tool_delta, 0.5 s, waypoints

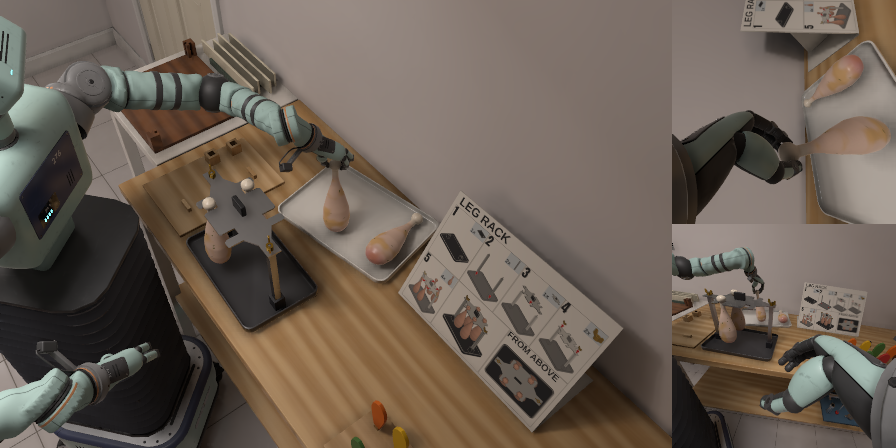R -371 1012 534, -22 80 56, 93 0 37, 46, tips 12 10 105, 18 68 105, 4 69 105. L -6 1073 1070, 4 92 39, -100 1 9, 21, tips 13 -23 104, 18 -57 105, 3 -56 105. Base. Camera 1262, 0 77 64, 100 0 0

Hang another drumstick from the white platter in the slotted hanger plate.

R500500500500500500500t500499500i500500500m500501500 L521494444508474517485t502478492i499514496m501507498 B500500500
